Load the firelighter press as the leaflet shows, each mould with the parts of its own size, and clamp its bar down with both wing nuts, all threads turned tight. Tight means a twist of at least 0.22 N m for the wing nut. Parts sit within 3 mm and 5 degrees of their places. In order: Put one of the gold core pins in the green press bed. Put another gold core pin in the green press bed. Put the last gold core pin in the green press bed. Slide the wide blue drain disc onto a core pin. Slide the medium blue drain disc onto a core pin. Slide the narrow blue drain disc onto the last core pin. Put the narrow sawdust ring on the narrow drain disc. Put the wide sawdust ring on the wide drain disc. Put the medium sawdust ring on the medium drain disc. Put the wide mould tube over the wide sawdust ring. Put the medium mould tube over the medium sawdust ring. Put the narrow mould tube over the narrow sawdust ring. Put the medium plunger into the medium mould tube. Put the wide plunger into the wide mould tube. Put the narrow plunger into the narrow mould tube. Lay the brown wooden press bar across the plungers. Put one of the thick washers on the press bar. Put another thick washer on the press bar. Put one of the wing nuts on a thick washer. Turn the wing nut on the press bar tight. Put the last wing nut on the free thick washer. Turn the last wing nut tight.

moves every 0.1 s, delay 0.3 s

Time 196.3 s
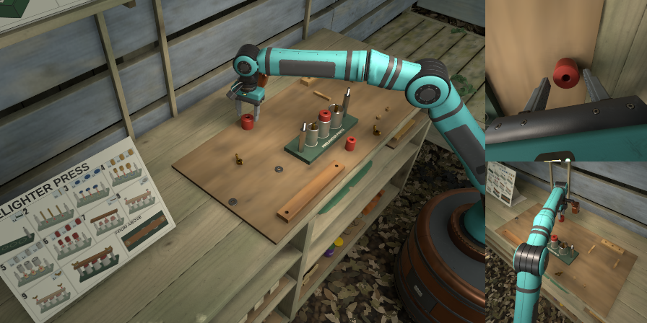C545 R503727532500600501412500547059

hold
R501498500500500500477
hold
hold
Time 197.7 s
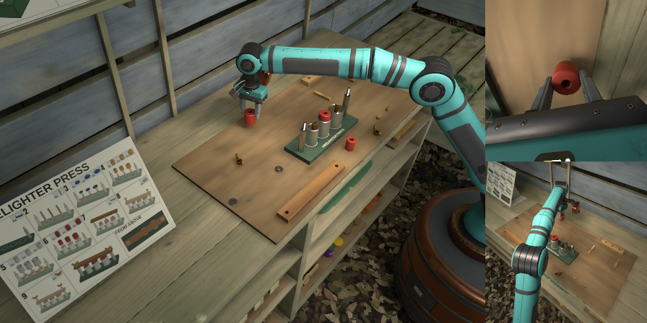C545 R512719532500600501412499548045

R567468502500503500500
R568471502500504500500
R568473501500504500500
R569475501500503499500
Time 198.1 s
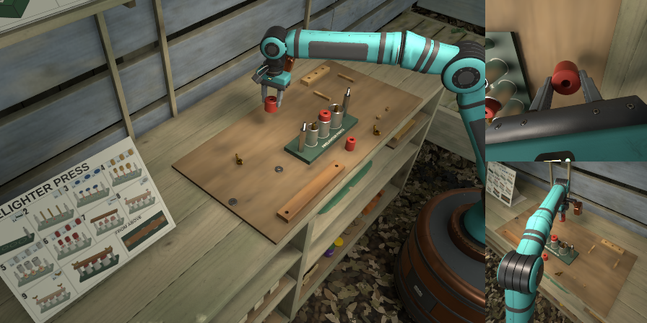C545 R533707533500600500414499551045

R570476501500503499500
R571478501500503499500
R571480501500503500500
R568483502500503500500
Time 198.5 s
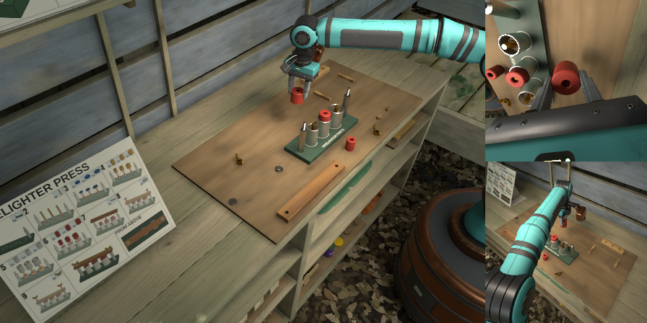C545 R556699533500600500416500555045

R562487501
R549493501500502499500
R535498500
R519501500
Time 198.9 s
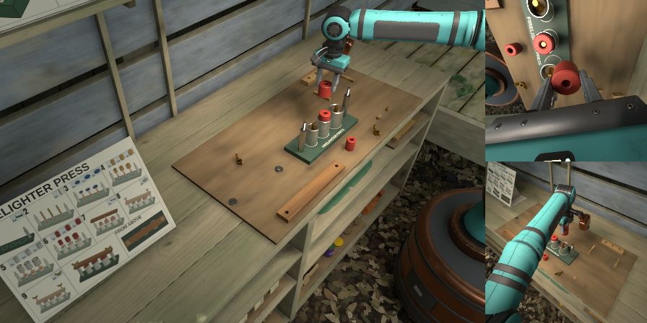C545 R578694533499600500418499557045

hold
R503499500
hold
hold
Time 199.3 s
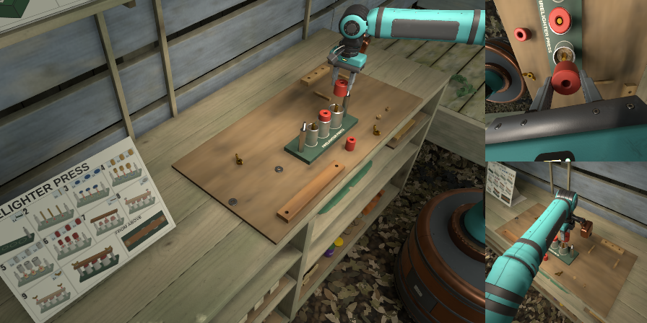C545 R585694534500600500419500558045

R499506495
R497515492
R496523491
R496525493
R498521495
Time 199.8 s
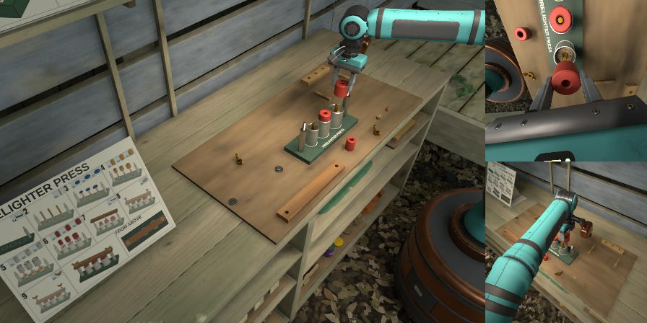C545 R584696533500600500419500558045

R500516497
R501513499
R500513500
R500514500
